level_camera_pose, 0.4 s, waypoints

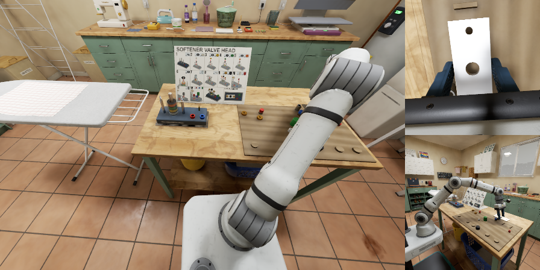R 603 458 565, 26 97 -2, -7 0 -100, 54. Base. Camera 527, 0 77 63, 100 0 0
R651614391526597498493500400054 B500500500

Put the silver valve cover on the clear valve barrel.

R614607391525597498493500400044
